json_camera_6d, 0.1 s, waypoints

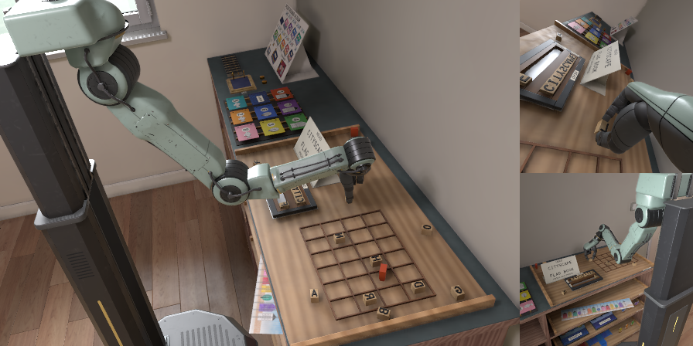R 272 62 1387, 12 80 58, 8 -59 80, 12, tips 19 33 148, 21 75 150, 9 53 76, -14 50 68. Base. Camera 1802, -12 -80 -58
{"arm": {"position": [0.272, 0.062, 1.387], "rotation": [-0.989, 0.049, 0.141, 0.085, -0.592, 0.801], "gripper": 0.012, "thumb": [0.019, 0.033, 0.148], "index": [0.021, 0.075, 0.150], "middle": [0.009, 0.053, 0.076], "ring": [-0.014, 0.050, 0.068]}, "base": [0.000, 0.000, 0.000]}

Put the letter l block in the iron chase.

{"arm": {"position": [0.229, 0.055, 1.394], "rotation": [-0.936, -0.113, 0.334, 0.334, -0.587, 0.737], "gripper": 0.000, "thumb": [0.020, 0.043, 0.146], "index": [0.023, 0.064, 0.147], "middle": [0.009, 0.054, 0.076], "ring": [-0.014, 0.052, 0.067]}, "base": [0.000, 0.000, 0.000]}
